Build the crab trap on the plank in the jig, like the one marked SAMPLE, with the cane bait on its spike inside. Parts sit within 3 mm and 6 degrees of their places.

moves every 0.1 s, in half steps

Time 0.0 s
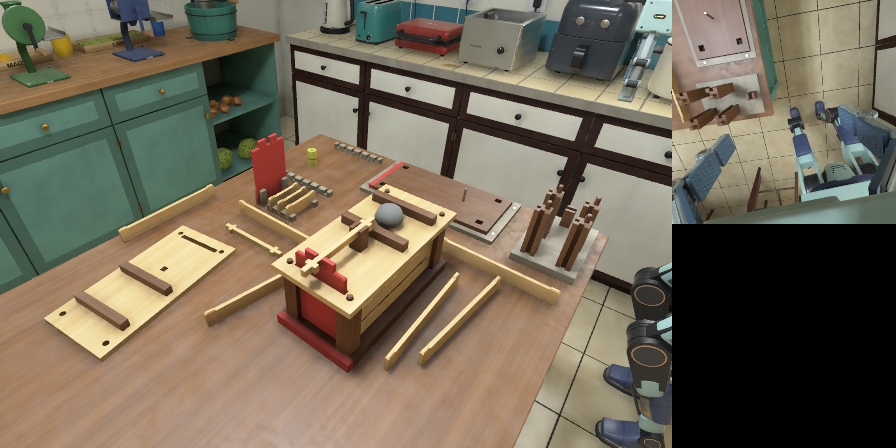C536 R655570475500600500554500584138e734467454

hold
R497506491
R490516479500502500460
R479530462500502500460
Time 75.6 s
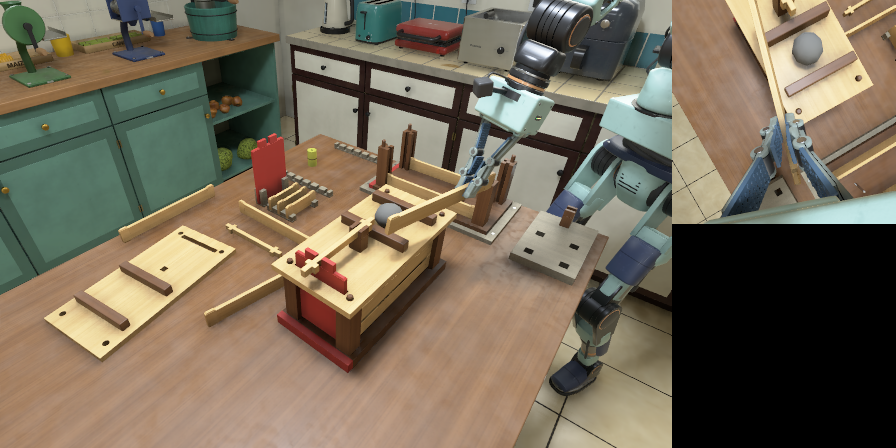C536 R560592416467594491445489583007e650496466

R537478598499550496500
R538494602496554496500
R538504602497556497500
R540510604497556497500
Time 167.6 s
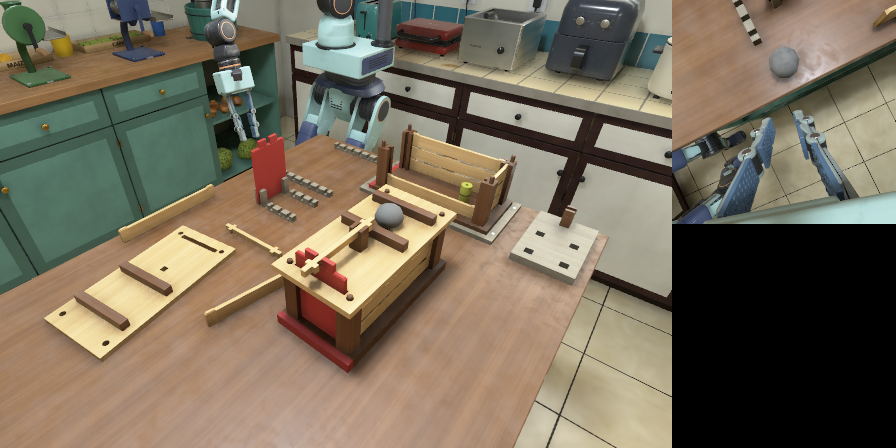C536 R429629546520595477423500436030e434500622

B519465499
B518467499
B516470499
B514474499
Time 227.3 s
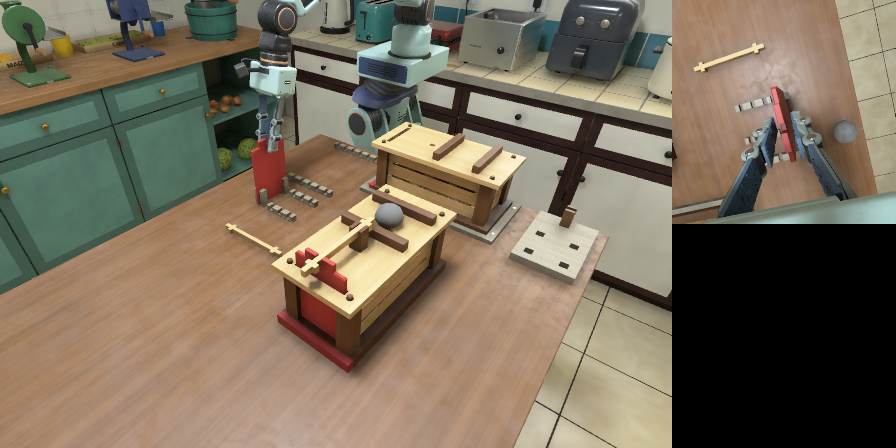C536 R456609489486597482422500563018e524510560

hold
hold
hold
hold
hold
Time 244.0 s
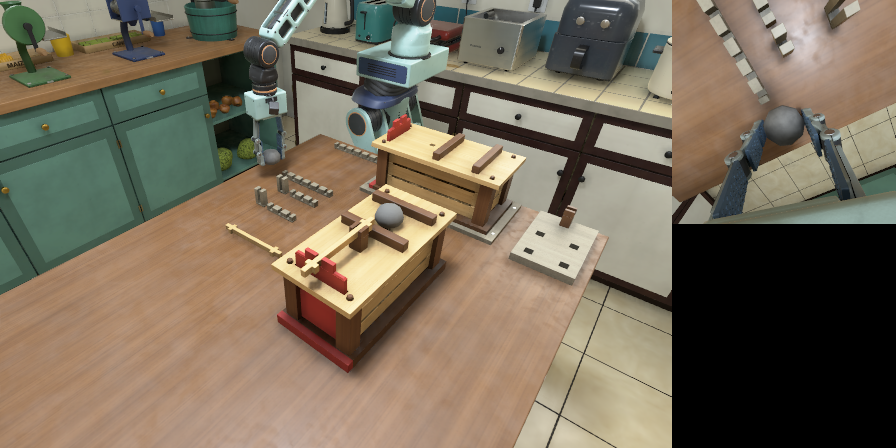C536 R453632520499600499421499438054e506513572

R582440476501502499500
R587446474
R588448473501502499500
R592448472
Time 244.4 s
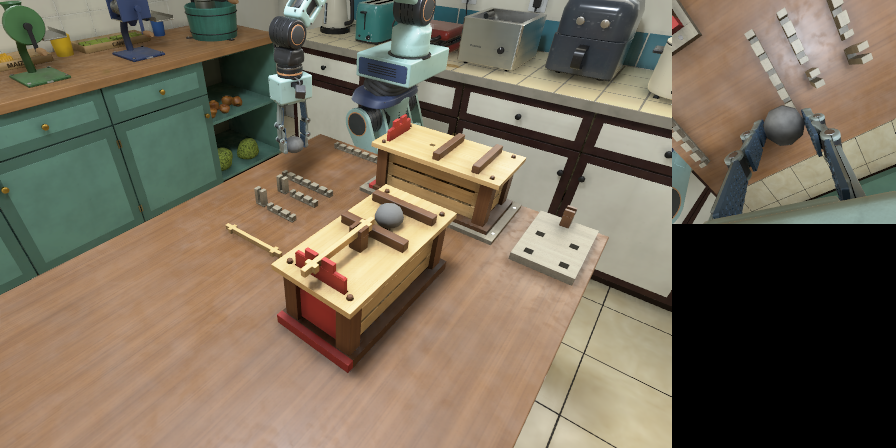C536 R471620514499600500420499439054e518501571

R592450472500502500500
R588450473500504500500
R588450473
R589450472501502499500
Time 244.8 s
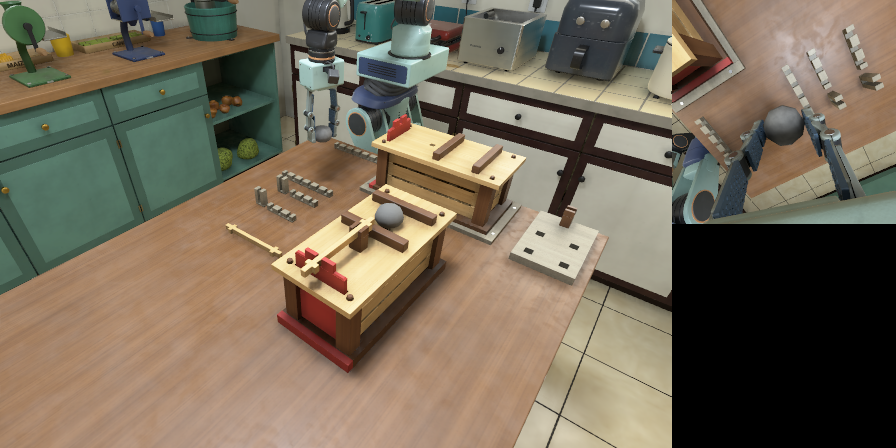C536 R491609507499600499419499441054e530493572

R591450473501502499500
R589450472501504499500
R591450473
R589454472500502500500
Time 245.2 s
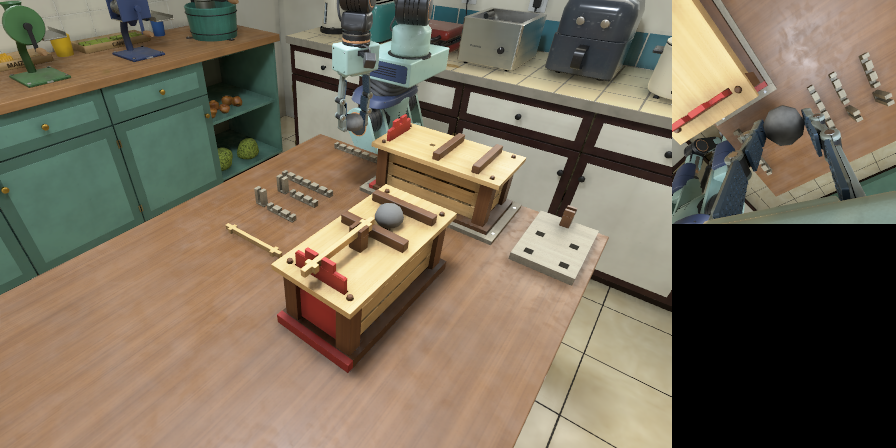C536 R511598501499600500418499443054e541488573

R591456470499502499500
R594464470499504499500
R597478470
R601492469501502499500
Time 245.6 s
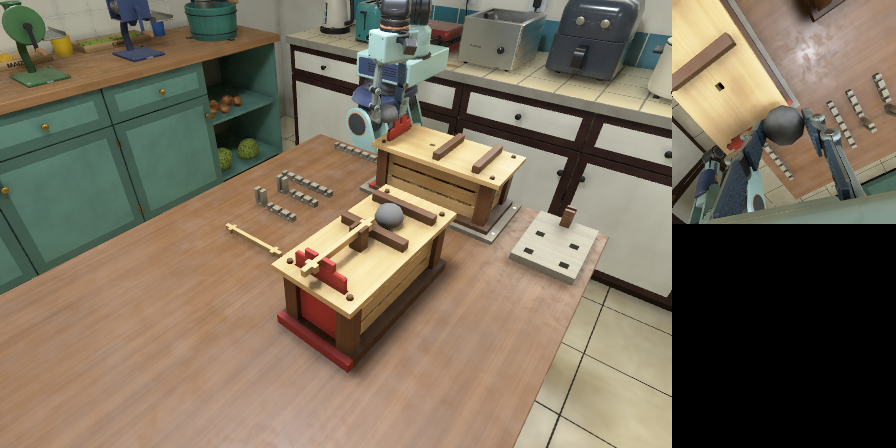C536 R532590494499600499417499445054e550485573

R601504469501504499500
R602512467
R601516469499502499500
R602518470499502499500
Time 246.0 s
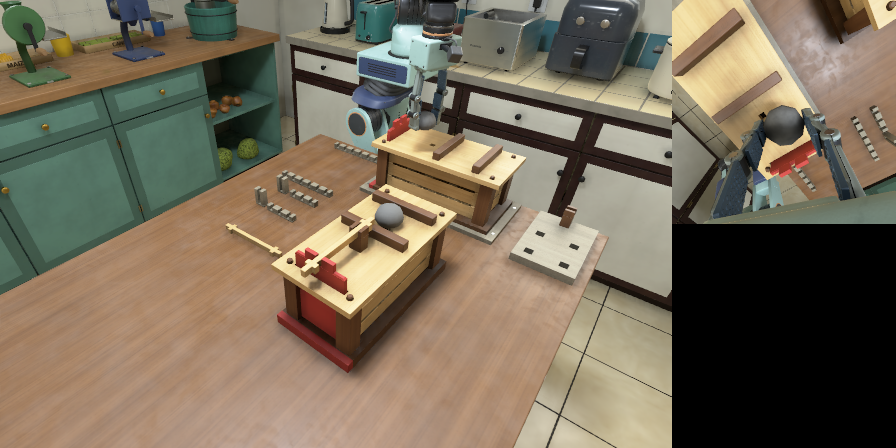C536 R554593487500600500415500447054e559489568

R597520470499502501500
R589522472500502500500
R572526477499502499500
R553528482
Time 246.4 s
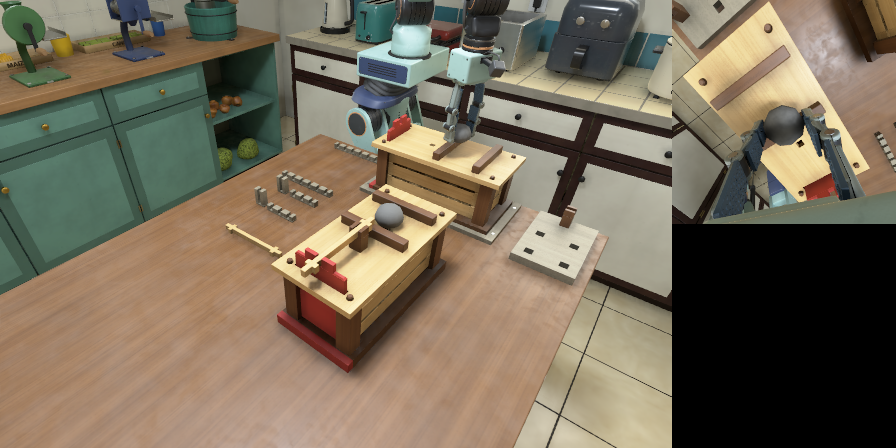C536 R573598481499600500414499448054e567495562

R533526491
R516522496
R504512499
hold
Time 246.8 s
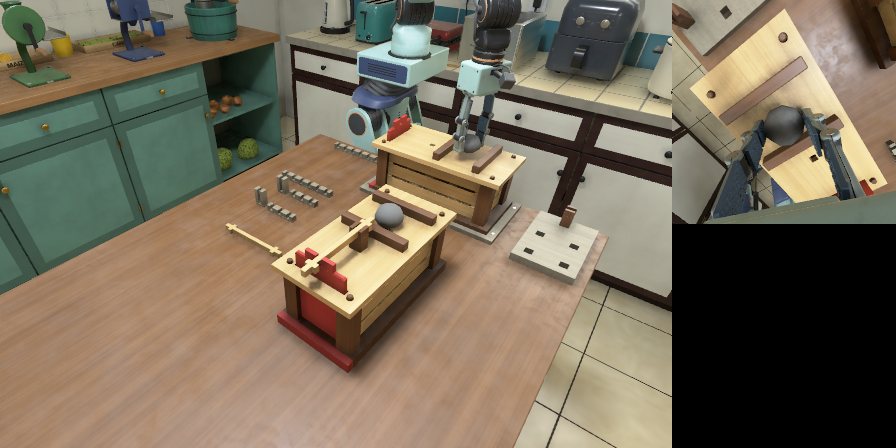C536 R578603479500600500414499448054e569498560

hold
R500502503
R503506503
R503510503
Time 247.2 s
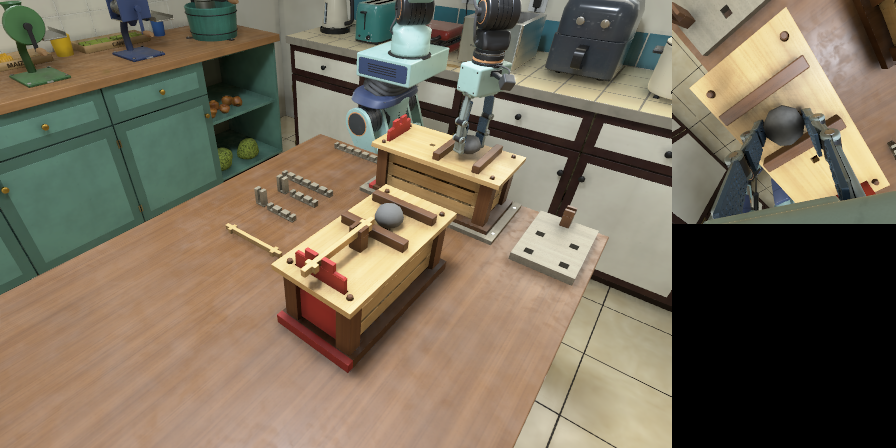C536 R578604480500600499414499448054e570498560

R500514500
R499516499
R500516500
hold
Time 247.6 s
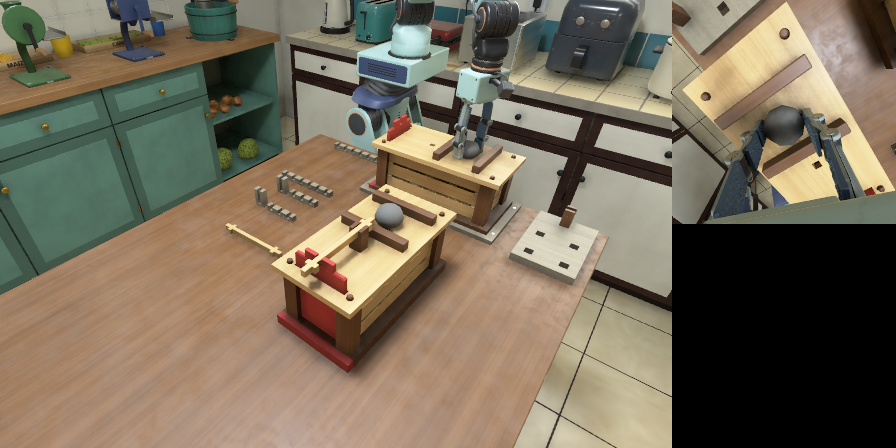C536 R578607480500600499414499448054e570499559

R500502500
R500502500
hold
R500502500501500499514
hold
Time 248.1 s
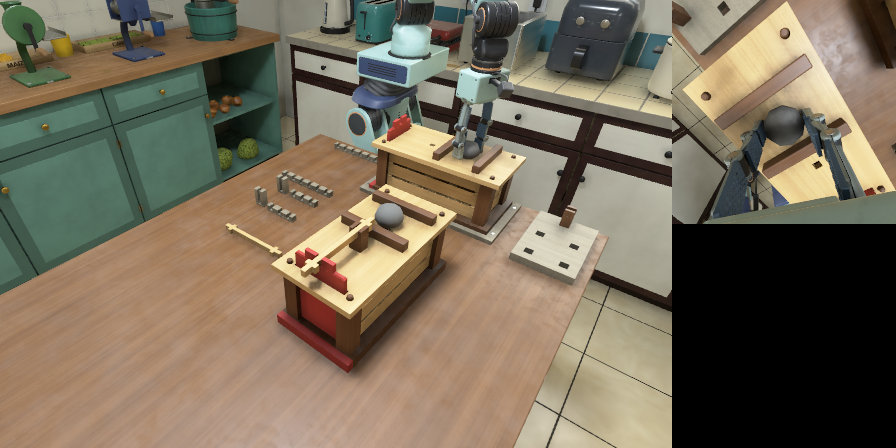C536 R578607480500600500414500448057e570499559

hold
hold
hold
hold
R500482500
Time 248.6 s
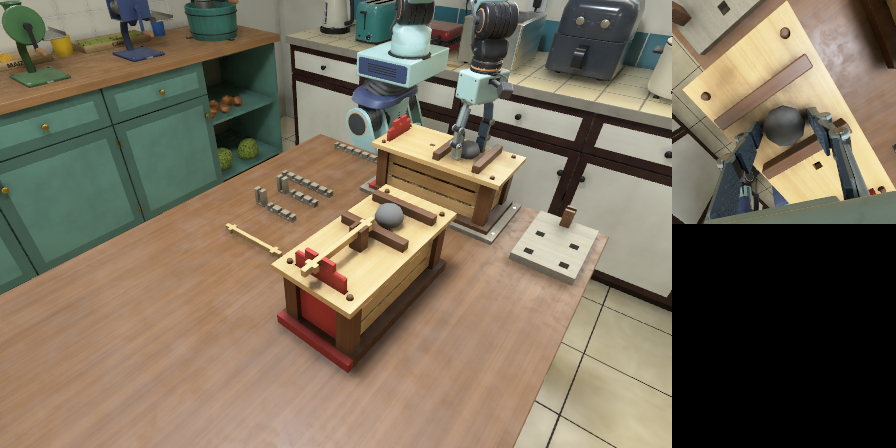C536 R578607480500600500414500448068e569500559

R503460500
R520444500500496500500
R544438502500488500476
R576456504500474500500
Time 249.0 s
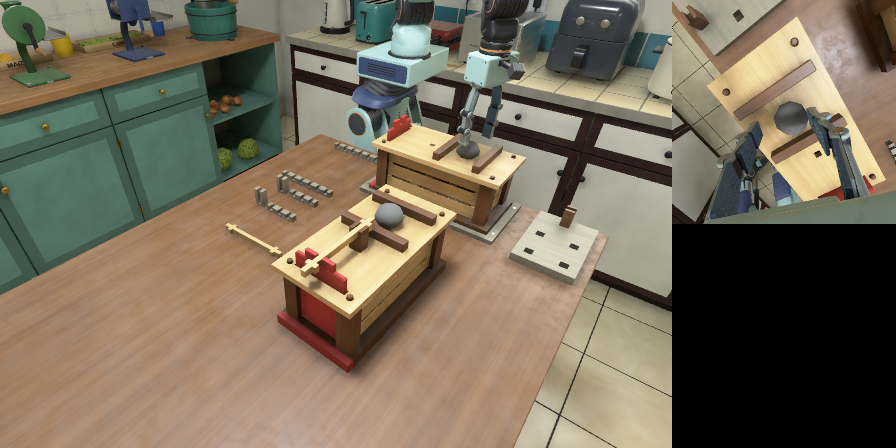C536 R581598480500600500416500446068e571496562

R598476506500464500500
R602492504501460501500
R589496505501466501500
R565500504500476500500
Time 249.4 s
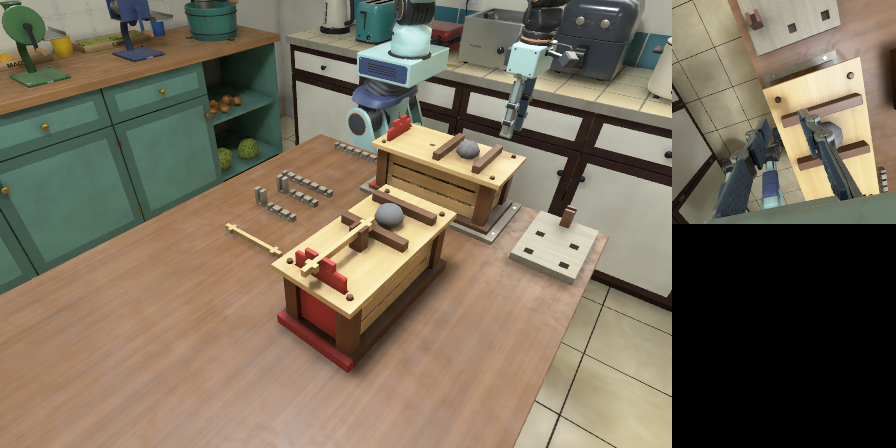C536 R603593481500600501434500424044e579499561

R544500502499486499500
R523500500499494499500
hold
hold
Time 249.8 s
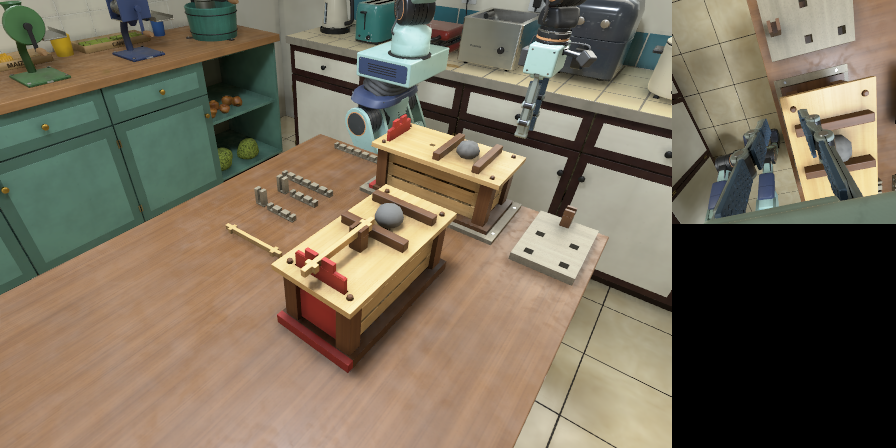C536 R609593481500600500440499420044e581500561

hold
B504500500
B516501500
B532502500
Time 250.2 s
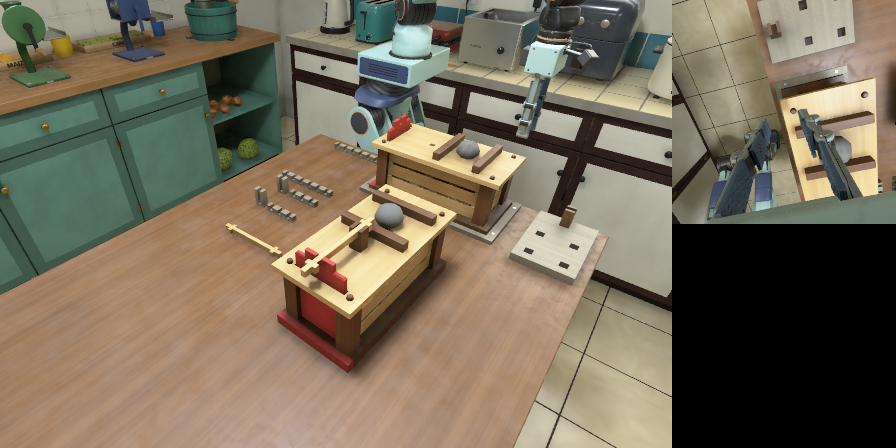C536 R611592480500600499440500420044e583500560

B545502499
B551502499
B550502500
B542502500
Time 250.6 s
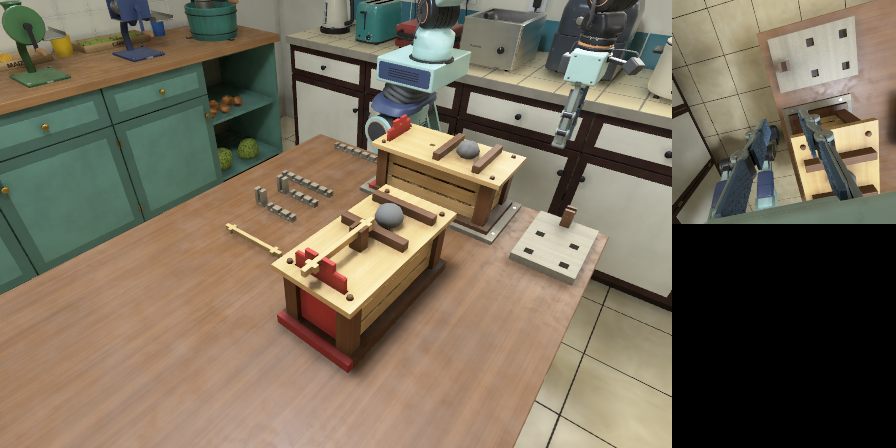C536 R628593467500600500439500420044e600500547

B529502500
B512501500
hold
hold
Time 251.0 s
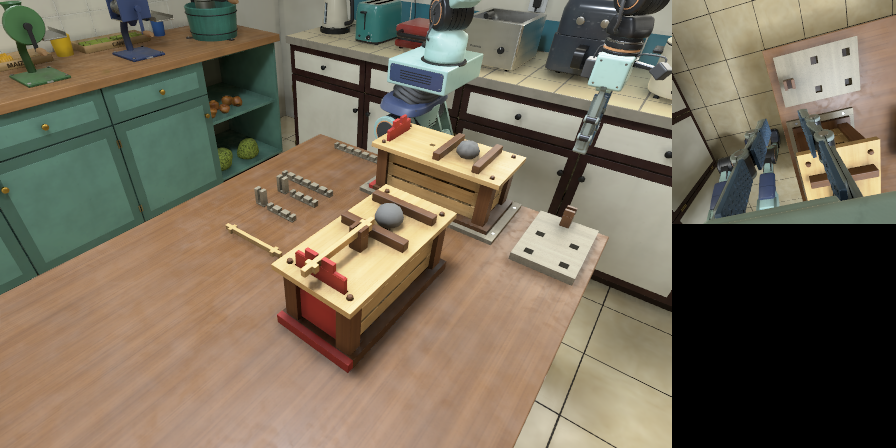C536 R634593463500600500439500420044e606500543

hold
hold
hold
hold
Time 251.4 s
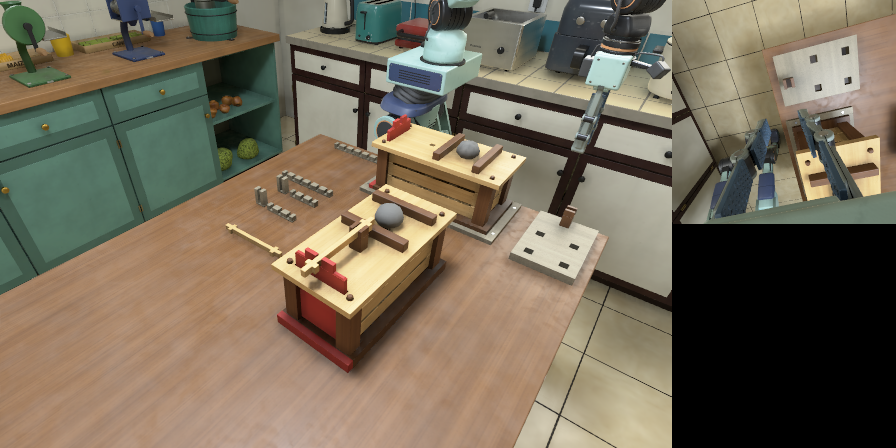C536 R634593463500600500439500420044e606500543

R501516496
R504534490
R506554483
R507566479
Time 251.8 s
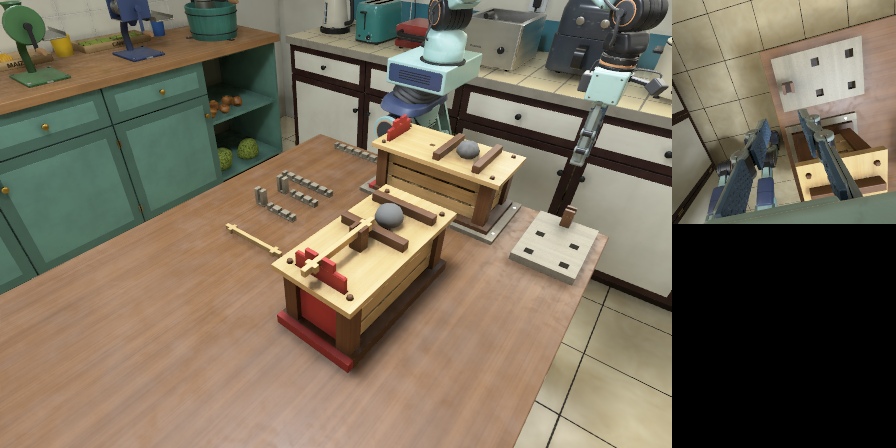C536 R635602460500600500439500420044e607504540

R509578475
R510580473
R509572477
R506554483
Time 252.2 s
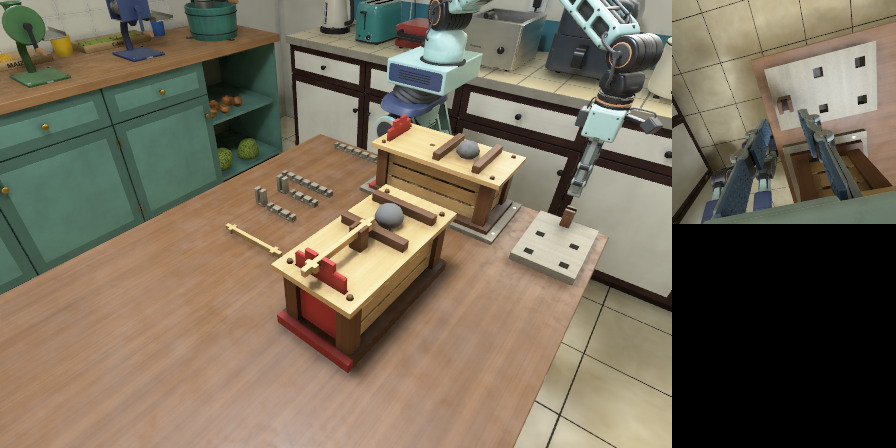C536 R637618455500600500439500420044e610516533

R504538487
R504526490
R501514496
hold
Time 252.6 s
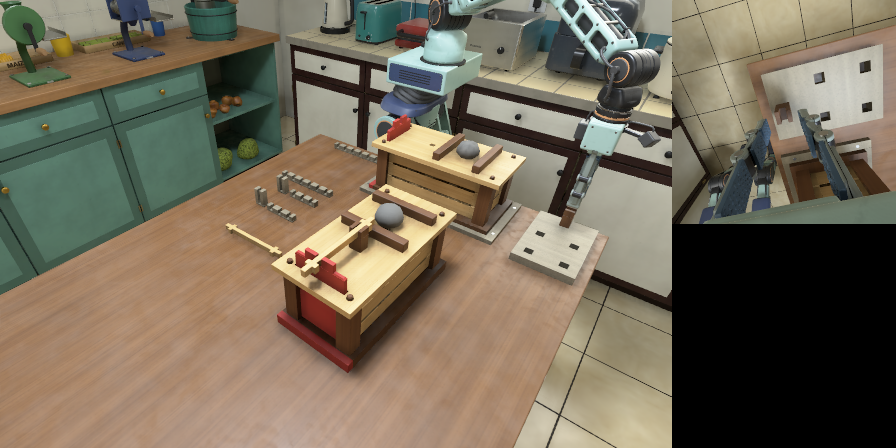C536 R637623453500600500439500420044e610521531

hold
hold
R501516501501502499500
R501532501501504499500
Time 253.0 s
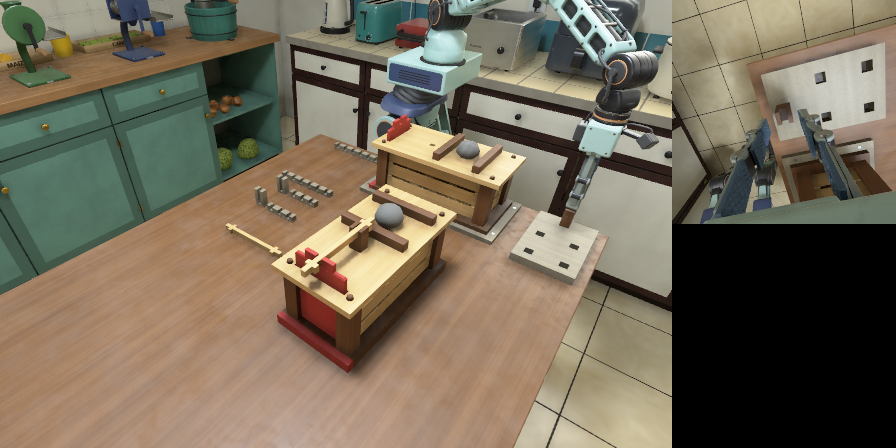C536 R637625454500600500439500421044e610522531

R500544500500504500500
R500546500
R500540503500502500500
R500528500
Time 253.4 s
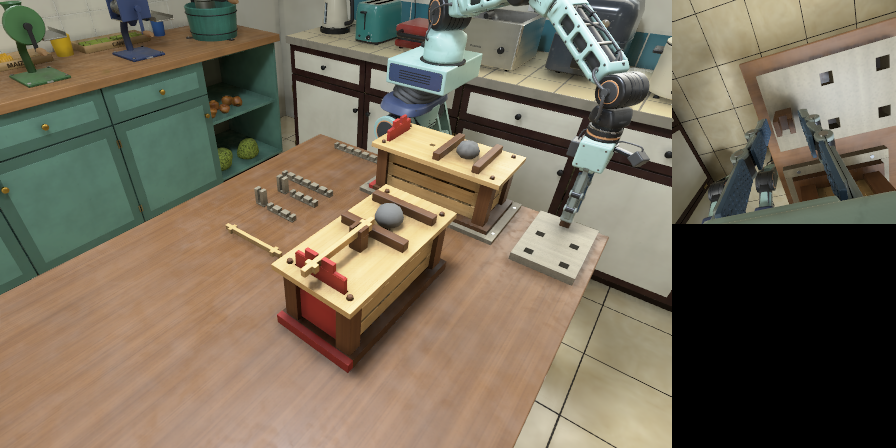C536 R637634454500600500437501422044e611527529

R500514500
hold
hold
R500500500500500500460
R500500500500500500460
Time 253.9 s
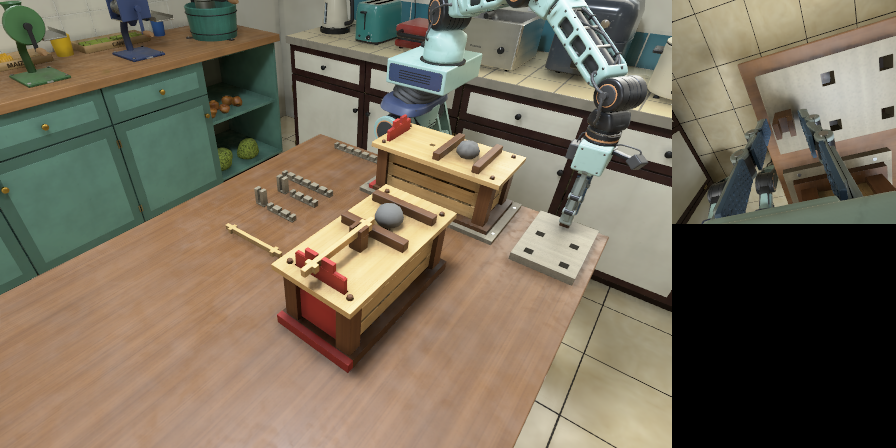C536 R637635454500600500437500422044e611528529

R500500500500500500460
R500500500500500500462
R500500500
hold
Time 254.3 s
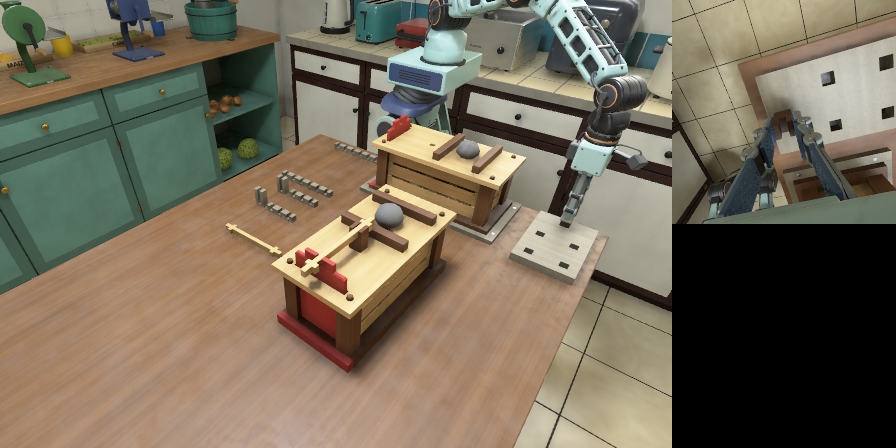C536 R637635454500600500437500422025e611528529

hold
hold
R500484500
R497466500
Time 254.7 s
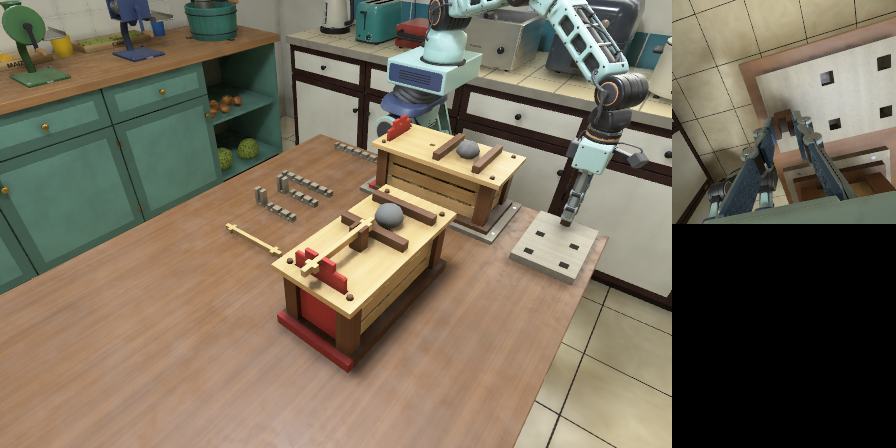C536 R637633454500600500437500422025e611527529

R489452506
R479444512
R462430521
R446420528
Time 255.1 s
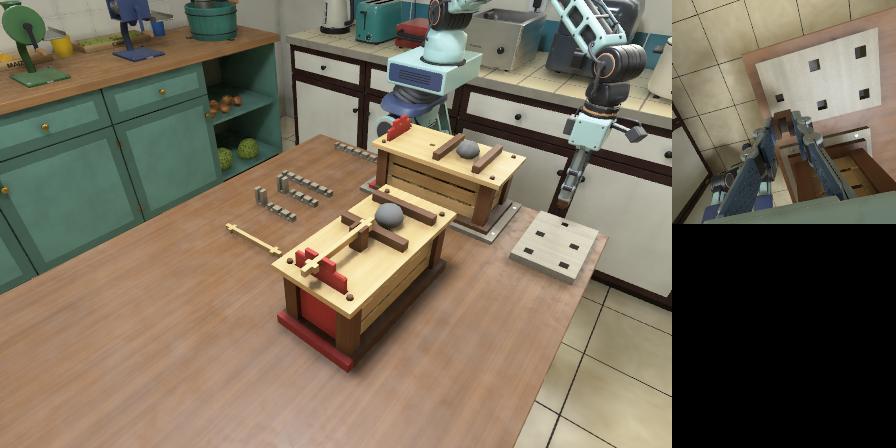C536 R631619457500600500437500422025e608516533

R436418532
R433420534
R433422537
R429422539
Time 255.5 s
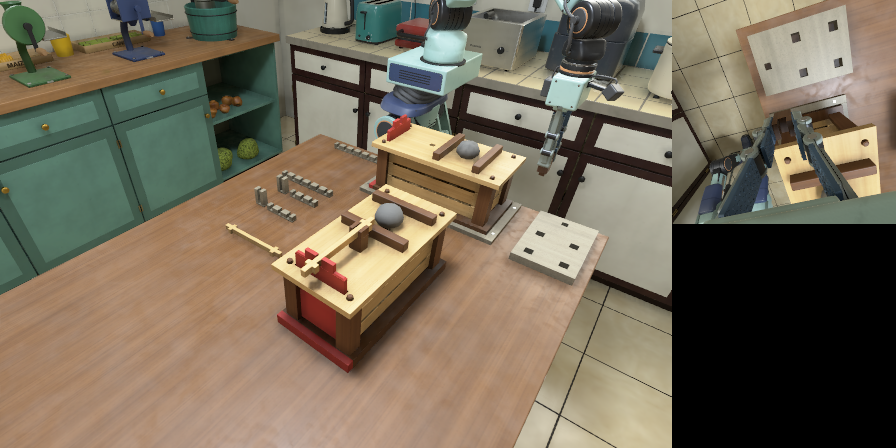C536 R617602465501600499437500422025e599498542

R424432540
R417440541
R413450545
R410458548501500501500
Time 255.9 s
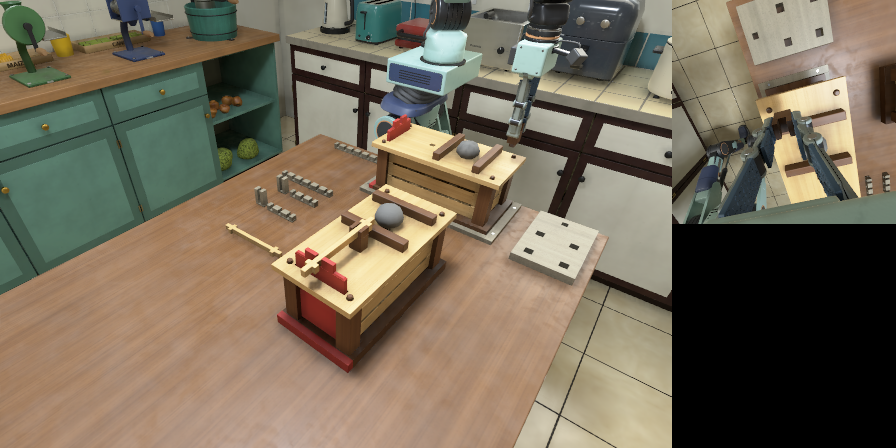C536 R598589475501600499437500422025e590486554

R407470548
R403478550
R402490551
R402500551
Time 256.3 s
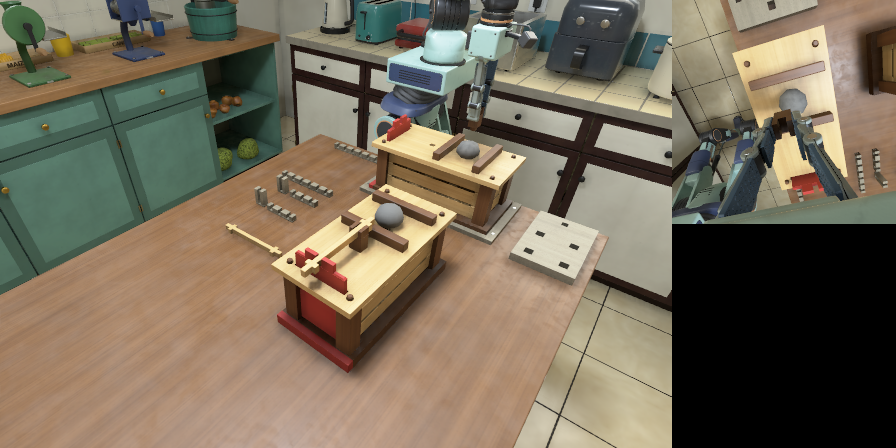C536 R577585486500600500437500422025e583478565

R407518548
R419534543
R440542530
R463542519
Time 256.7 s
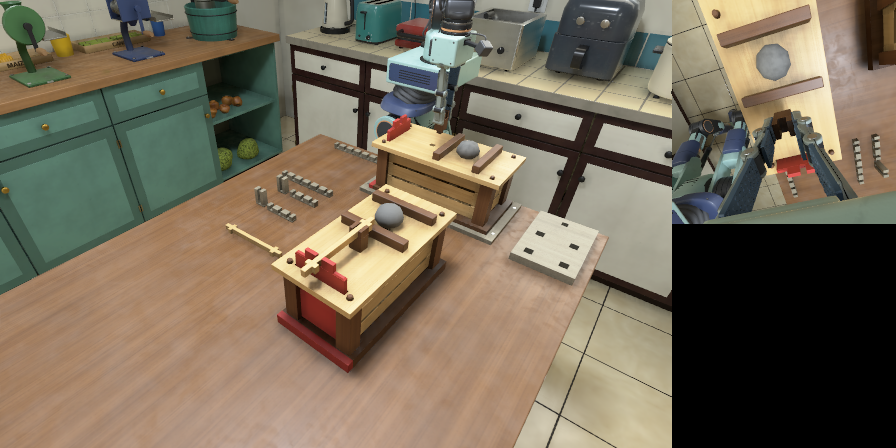C536 R562593494500600500437500422025e578477568

R481538510
R493530504
R499514501
hold
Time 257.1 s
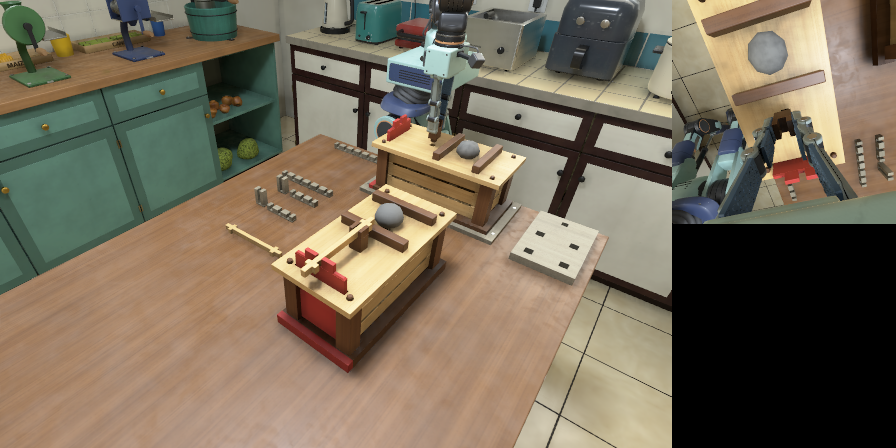C536 R560598495500600500437500422025e576478566

hold
R500500500
hold
R497504497
R496508496501500499500
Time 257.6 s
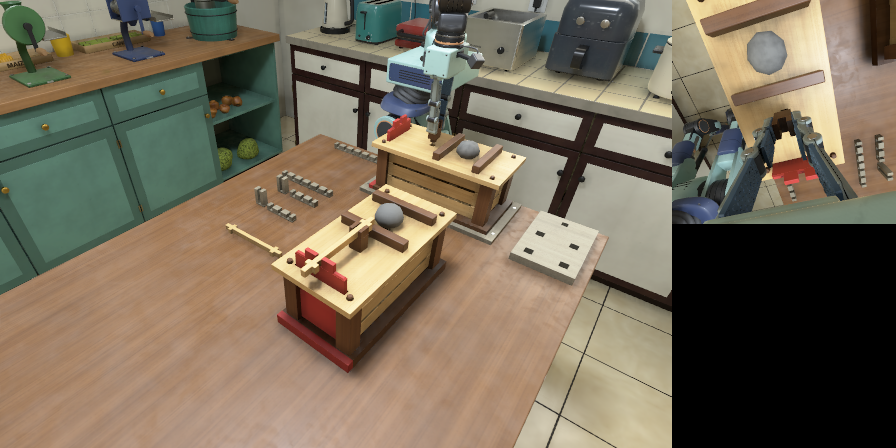C536 R560598495500600500437500422025e576478565

R497512497
R499516499
R500520500
R500518500
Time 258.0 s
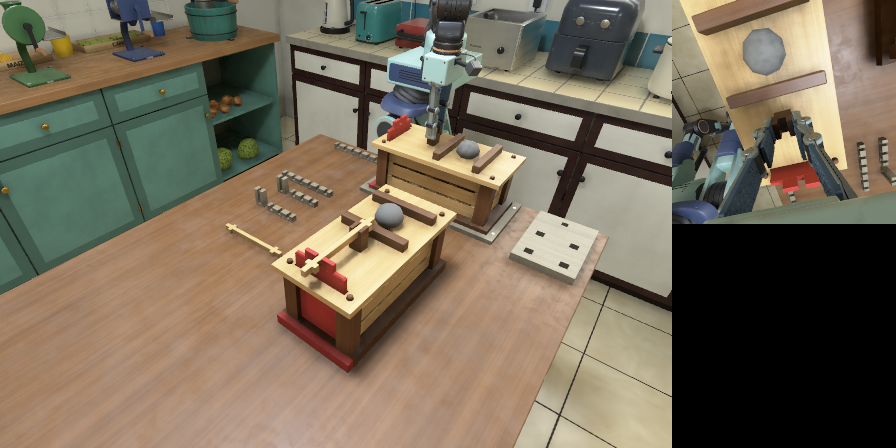C536 R560602495501600501437501422025e575480563

R500510500
hold
hold
R500502500500500500514
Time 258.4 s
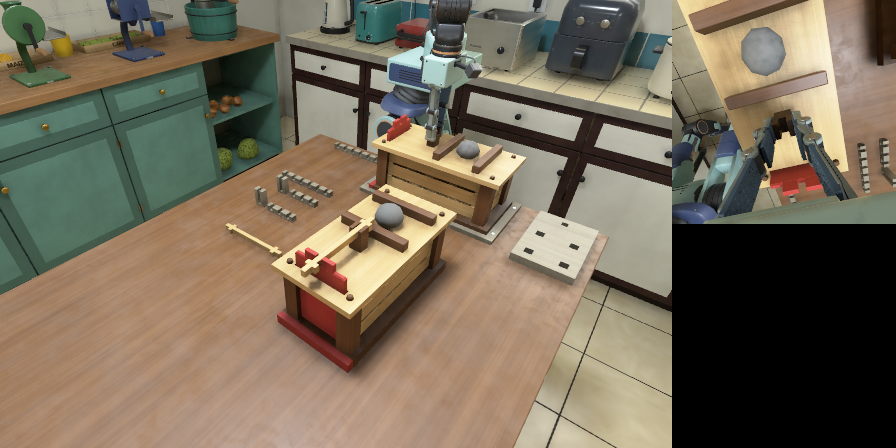C536 R560603495500600501437501422025e575480563

hold
hold
hold
hold
hold
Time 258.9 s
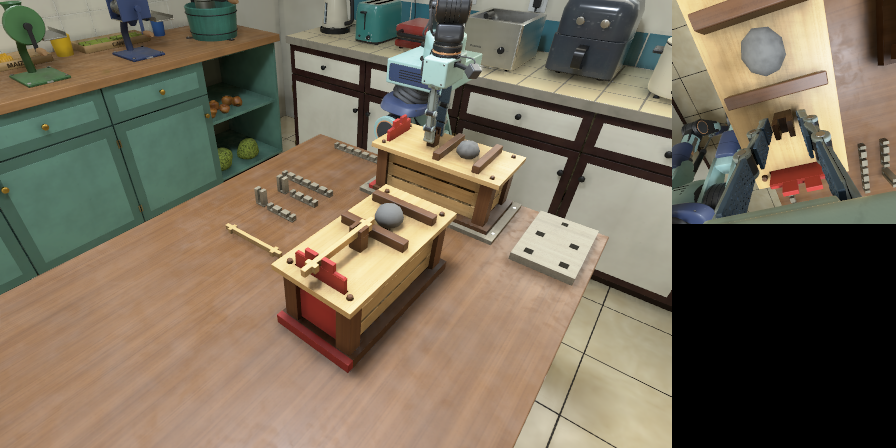C536 R560603495500600501437501422039e575480562

R500482500
R504462499500500500481
R523450492499500499500
R546450481496500496500
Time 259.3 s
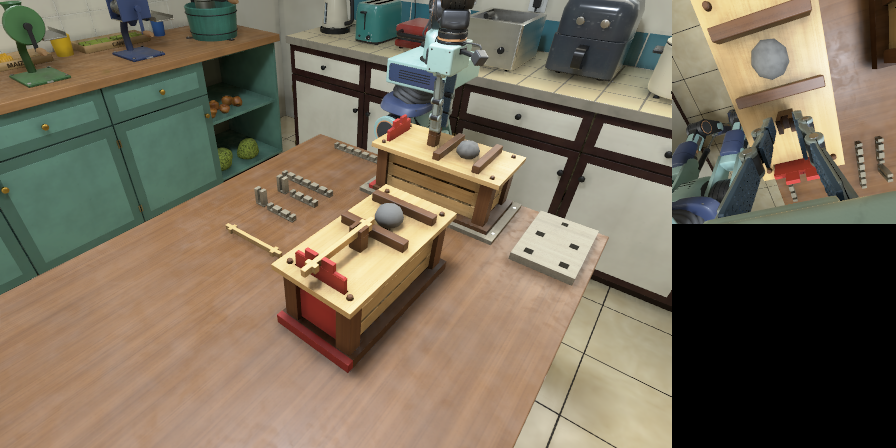C536 R562596494501600500437501422028e577478566

R573462468493500493500
R590480463492498489500
R598492457489498486500
R600494456486498483500
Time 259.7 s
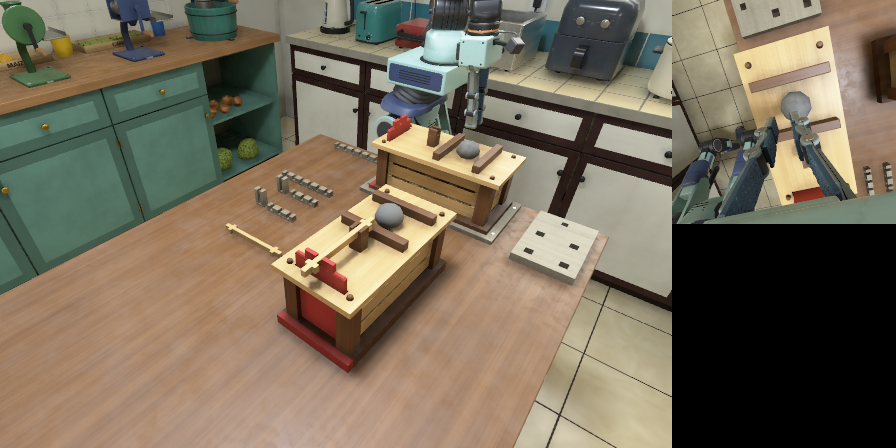C536 R579591486508599494438500422020e580477566

R601496460488498481500
R595498460489498483500
R588498462489498486500
R577496467490498487500
